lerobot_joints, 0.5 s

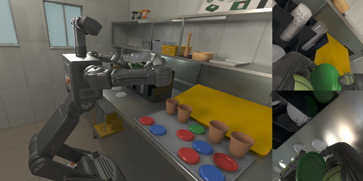R joints 102 47 -92 103 136 -56 124, 438 -10 262, -17 98 -3, 10 -2 -99, 64, tips 15 -6 124, 15 101 125, 6 44 66, -10 41 59, -22 41 54. L joints 90 55 -87 129 48 -28 143, 441 1 262, -3 -98 -18, -96 -2 26, 65, tips 15 9 124, 15 -98 126, 6 -44 70, -10 -40 62, -21 -40 56. Torso joints 390. Base. Camera -198 -904 512, 54 76 -36, 83 -55 6
{"right_j1.pos": 102.4, "right_j2.pos": 46.5, "right_j3.pos": -92.4, "right_j4.pos": 103.0, "right_j5.pos": 135.9, "right_j6.pos": -56.3, "right_j7.pos": 123.8, "right_grip.pos": 66, "right_thumb_x.pos": 15.1, "right_thumb_y.pos": -6.1, "right_thumb_z.pos": 124.1, "right_index_x.pos": 15.3, "right_index_y.pos": 100.8, "right_index_z.pos": 124.8, "right_middle_x.pos": 6.2, "right_middle_y.pos": 44.3, "right_middle_z.pos": 66.4, "right_ring_x.pos": -10.3, "right_ring_y.pos": 41.1, "right_ring_z.pos": 59.3, "right_little_x.pos": -21.9, "right_little_y.pos": 41.0, "right_little_z.pos": 53.7, "left_j1.pos": 90.3, "left_j2.pos": 55.0, "left_j3.pos": -87.3, "left_j4.pos": 128.8, "left_j5.pos": 48.1, "left_j6.pos": -27.9, "left_j7.pos": 142.6, "left_grip.pos": 68, "left_thumb_x.pos": 14.9, "left_thumb_y.pos": 8.8, "left_thumb_z.pos": 124.1, "left_index_x.pos": 15.3, "left_index_y.pos": -98.3, "left_index_z.pos": 125.9, "left_middle_x.pos": 6.0, "left_middle_y.pos": -43.6, "left_middle_z.pos": 70.0, "left_ring_x.pos": -10.0, "left_ring_y.pos": -40.0, "left_ring_z.pos": 62.0, "left_little_x.pos": -21.3, "left_little_y.pos": -39.5, "left_little_z.pos": 55.8, "t1.pos": 389.8, "forward.pos": 0.0, "left.pos": 0.0, "turn_left.pos": 0.0}

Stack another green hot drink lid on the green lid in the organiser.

{"right_j1.pos": 102.3, "right_j2.pos": 46.4, "right_j3.pos": -92.3, "right_j4.pos": 102.9, "right_j5.pos": 135.9, "right_j6.pos": -56.3, "right_j7.pos": 123.8, "right_grip.pos": 71, "right_thumb_x.pos": 14.9, "right_thumb_y.pos": -11.1, "right_thumb_z.pos": 123.0, "right_index_x.pos": 15.1, "right_index_y.pos": 105.1, "right_index_z.pos": 123.6, "right_middle_x.pos": 6.2, "right_middle_y.pos": 44.4, "right_middle_z.pos": 66.4, "right_ring_x.pos": -10.5, "right_ring_y.pos": 41.3, "right_ring_z.pos": 59.2, "right_little_x.pos": -21.5, "right_little_y.pos": 40.9, "right_little_z.pos": 53.5, "left_j1.pos": 90.2, "left_j2.pos": 54.9, "left_j3.pos": -87.3, "left_j4.pos": 128.8, "left_j5.pos": 48.0, "left_j6.pos": -27.9, "left_j7.pos": 142.7, "left_grip.pos": 48, "left_thumb_x.pos": 15.8, "left_thumb_y.pos": 2.2, "left_thumb_z.pos": 125.9, "left_index_x.pos": 15.3, "left_index_y.pos": -95.4, "left_index_z.pos": 126.9, "left_middle_x.pos": 6.0, "left_middle_y.pos": -43.6, "left_middle_z.pos": 67.0, "left_ring_x.pos": -10.0, "left_ring_y.pos": -41.0, "left_ring_z.pos": 60.0, "left_little_x.pos": -21.4, "left_little_y.pos": -40.5, "left_little_z.pos": 53.8, "t1.pos": 389.8, "forward.pos": 0.1, "left.pos": 0.0, "turn_left.pos": 0.0}
